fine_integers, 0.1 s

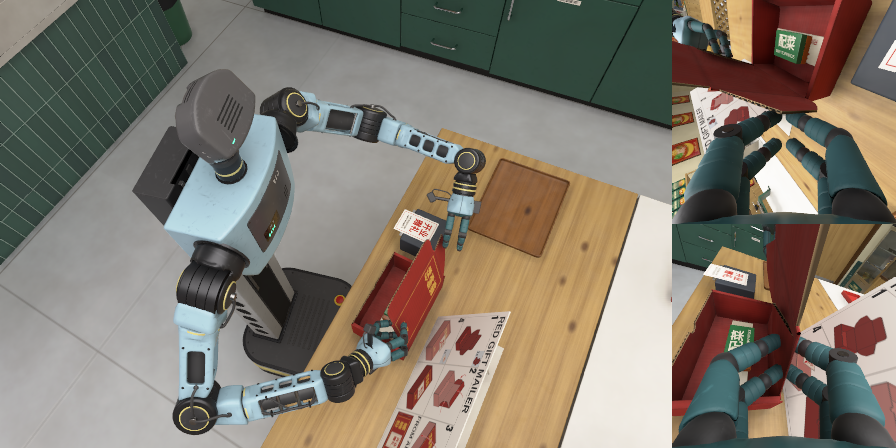R 444 -137 953, 46 77 -43, 88 -33 34, 1, tips 19 -10 128, 19 8 128, -19 6 126, -19 -7 126. L 528 124 963, 0 -78 -62, 0 62 -78, 3, tips 19 9 131, 19 -10 131, -19 -10 131, -19 10 131. Base. Camera 500 -453 2088, -23 44 -87, 95 28 -11
44371,-13719,95286,-18214,-15712,-14397,126,1890,-950,12820,1857,796,12804,-1857,624,12647,-1857,-740,12640,52803,12368,96346,-19,28302,-13623,267,1875,930,13071,1857,-957,13113,-1857,-1001,13106,-1857,1014,13118,0,0,0

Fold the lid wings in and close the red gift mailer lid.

44573,-13747,94754,-18284,-15765,-14344,0,1883,-45,12467,1857,-1305,11679,-1857,-2076,10553,-1857,2360,9943,51091,12159,95540,-29,27929,-14493,354,1884,1048,13123,1857,-956,13088,-1857,-1030,13061,-1857,983,13077,3,-8,3
